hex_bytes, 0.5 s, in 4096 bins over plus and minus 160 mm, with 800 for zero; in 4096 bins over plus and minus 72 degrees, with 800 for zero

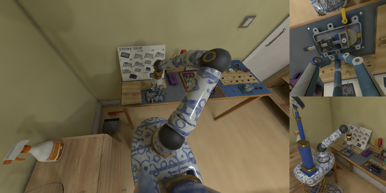R 96 675 510, 1 100 0, -78 1 63, 2, tips 0 -8 146, 9 4 147, -8 5 147. Base. Head -14 57. Camera 728, 0 84 54, 100 0 0

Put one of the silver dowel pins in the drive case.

7FB80E856800800800FFF800800800800800800800800800800800800800800
